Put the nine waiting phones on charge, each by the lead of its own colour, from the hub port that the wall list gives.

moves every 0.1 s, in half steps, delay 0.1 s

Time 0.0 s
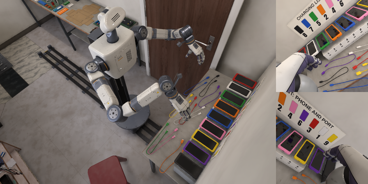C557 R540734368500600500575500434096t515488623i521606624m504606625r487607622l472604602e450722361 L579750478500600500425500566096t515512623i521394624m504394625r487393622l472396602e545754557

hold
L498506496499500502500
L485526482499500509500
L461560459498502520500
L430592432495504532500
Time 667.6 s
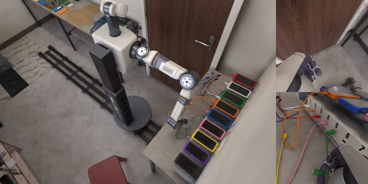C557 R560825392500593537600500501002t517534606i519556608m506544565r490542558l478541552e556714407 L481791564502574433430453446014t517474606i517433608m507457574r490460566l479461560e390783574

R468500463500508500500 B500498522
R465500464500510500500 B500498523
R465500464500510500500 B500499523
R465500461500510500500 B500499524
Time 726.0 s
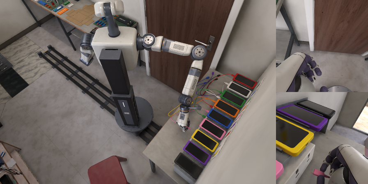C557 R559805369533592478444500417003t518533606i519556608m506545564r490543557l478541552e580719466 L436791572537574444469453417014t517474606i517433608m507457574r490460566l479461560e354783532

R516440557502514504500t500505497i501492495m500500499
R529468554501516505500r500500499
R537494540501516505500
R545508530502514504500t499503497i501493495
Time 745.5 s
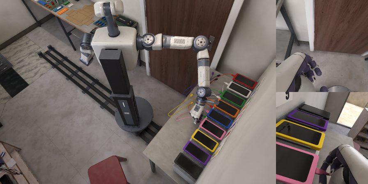C557 R580798376522594473427498432000t515537605i519556607m507545563r490542557l478541551e583712477 L436791572537574444469453417014t517474606i517433608m507457574r490460566l479461560e354783532

R513502489
hold
Rt508527480r500501499
hold
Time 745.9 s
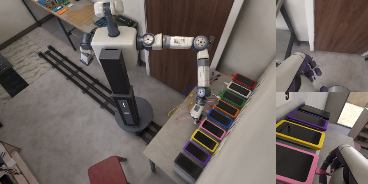C557 R580798376523593472427498432000t515537605i519556607m507545563r490543556l478541551e583712477 L436791572537574444469453417014t517474606i517433608m507457574r490460566l479461560e354783532

hold
R506500494t504515491i503484490
R499500497499500502500t499500500i500499500r500499500
R498500499t500498500i500502500
Rt499496500i499503500
Rt501492501i499508500m500499503r500499502l500499501
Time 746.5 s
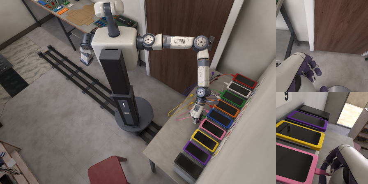C557 R579798376523593471427497432001t515535606i518558608m507545563r490542556l478541551e583712477 L437791572537574444469453417014t517474606i517433608m507457574r490460566l479461560e354783532

Rt502491502i499508500m500500506r500497503l501497503
R494498506t502496501i499506500m500500506r500499506l500498505
R489494512t502500500i500501500m499500506r500499504l500499503
R481490517m499499505r500500503l500500502
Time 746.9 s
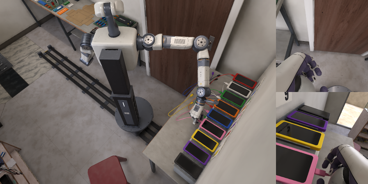C557 R579798376522593471427497432014t516526607i517566608m507544568r490540560l479539554e583712478 L436791572537574444469453417014t517474606i517433608m507457574r490460566l479461560e354783532

R477490519m500499504r500500502l501500502
R485492514m500500502r500500502
R494496506m500500501r500500502
Rr500500502l500500502
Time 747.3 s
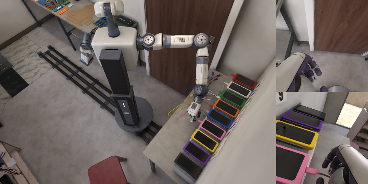C557 R575796379523593471427497432011t517528607i518566608m506543573r490540563l479539557e584710481 L436791572537574444469453417014t517474606i517433608m507457574r490460566l479461560e354783532

Rm500500501r500500502
R500502500
Rl500500501
R490484510t500497500i500503500
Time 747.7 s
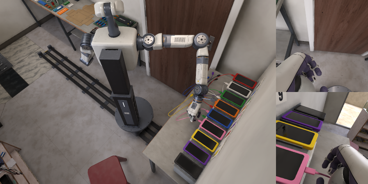C557 R575796379522593472427497432011t517528607i518566608m506543574r490540566l479539559e584710481 L437791572537574444469453417014t517474606i517433608m507457574r490460566l479461560e354783532

R473456526
R469436549501494498500
R481434570501484498500
R504450578499474497500e492440574
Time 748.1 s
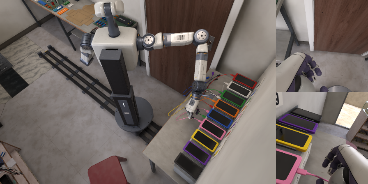C557 R571789385523593472428497431015t517526606i518568608m506543574r490540566l478539560e584705488 L437791572537574444469453417014t517474606i517433608m507457574r490460566l479461560e354783532

R523470576498468499500
R534486573500464500500
R541492574500462500500
R544490576499460497500
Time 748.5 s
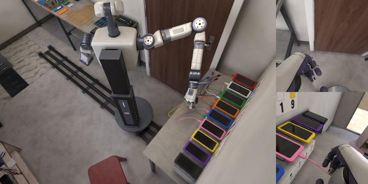C557 R574781401530593477444498417016t517525607i518569608m506543574r490540566l478539560e582694502 L436791572537574444469453417014t517474606i517433608m507457574r490460566l479461560e354783532

R544490576499462497500
R544490576499462497500
R544492576501462498500
R543492573501460498500
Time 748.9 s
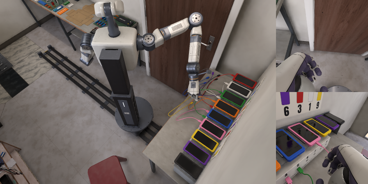C557 R584779417537592486468498405016t517525607i518569608m506543574r490540566l478539560e578697519 L436791572537574444469453417014t517474606i517433608m507457574r490460566l479461560e354783532

R545490574501460498500
R544490576501462498500
R544490576502464497500
R542490575502462497500
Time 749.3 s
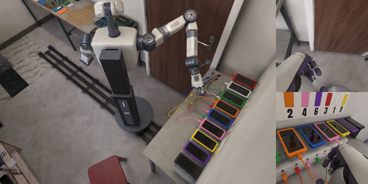C557 R593777433540592497496498400016t517525607i518569608m506543574r490540566l478539560e571700533 L437791572537574444469453417014t517474606i517433608m507457574r490460566l479461560e354783532

R544490576502462497500
R543490573501462498500
R545490574501462498500
R544490576502462497500
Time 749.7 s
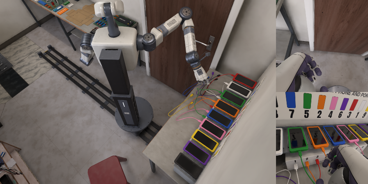C557 R602775449541591509523499403016t517525607i518569608m506543574r490540566l478539560e565702543 L436791572537574444469453417014t517474606i517433608m507457574r490460566l479461560e354783532

R546492577502462497500
R544492576502462497500
R545490574501462498500
R545490574503462499500
